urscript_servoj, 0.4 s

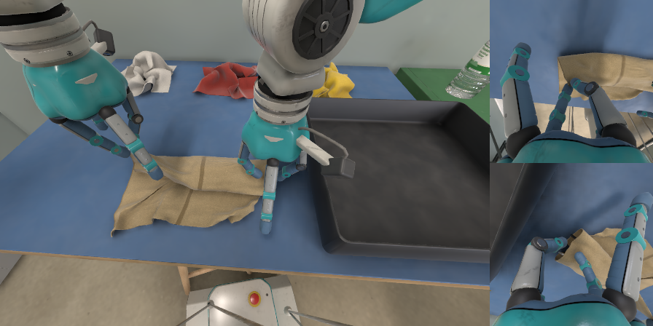R joints 74 30 -96 111 69 -70 26, 320 -76 25, 0 0 -100, 28 96 0, 21, tips 0 -18 123, 93 0 111, 0 16 122, -96 0 109. L joints 67 43 -80 114 -108 81 38, 363 133 79, 0 0 -100, 67 -74 0, 0, tips 0 7 125, 75 0 122, 0 -5 127, -75 0 122. Torso joints 491. Base. Head -9 52. Camera 151 -11 278, 61 -9 -79, -15 -99 0
servoj([1.3001, 0.5250, -1.6800, 1.9329, 1.2041, -1.2163, 0.4599]) # right
rq_move(214) # right
set_thumb([0.000, -0.018, 0.123]) # right
set_index([0.093, 0.000, 0.111]) # right
set_middle([0.000, 0.016, 0.122]) # right
set_ring([-0.096, 0.000, 0.109]) # right
servoj([1.1753, 0.7447, -1.3896, 1.9961, -1.8853, 1.4133, 0.6565]) # left
rq_move(255) # left
set_thumb([0.000, 0.007, 0.125]) # left
set_index([0.075, 0.000, 0.122]) # left
set_middle([0.000, -0.005, 0.127]) # left
set_ring([-0.075, 0.000, 0.122]) # left
set_torso([0.491])
set_base([0.000, 0.000, 0.0000])
set_head([-0.1503, 0.9021])

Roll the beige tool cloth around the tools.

servoj([1.2943, 0.5218, -1.6839, 1.9251, 1.1976, -1.2125, 0.4590]) # right
rq_move(208) # right
set_index([0.095, 0.000, 0.109]) # right
set_middle([0.000, 0.019, 0.123]) # right
set_thumb([0.000, -0.013, 0.113]) # left
set_index([0.075, 0.000, 0.121]) # left
set_middle([0.000, 0.022, 0.109]) # left
set_ring([-0.075, 0.000, 0.121]) # left
